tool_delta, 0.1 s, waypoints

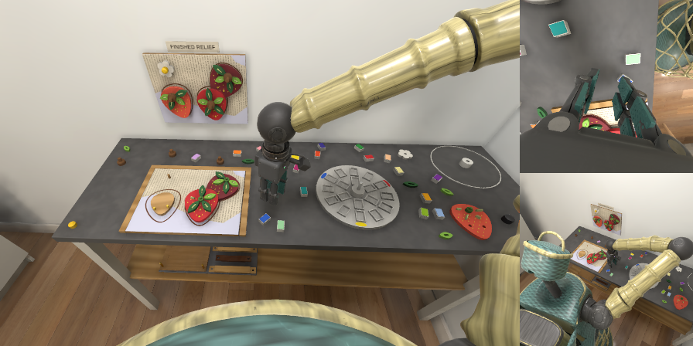R 37 522 430, 0 100 1, -49 1 -87, 35. Base. Head -8 46. Camera 611, 0 72 69, 100 0 0

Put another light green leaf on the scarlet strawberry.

R592468500500501556500 B500500499 E498500
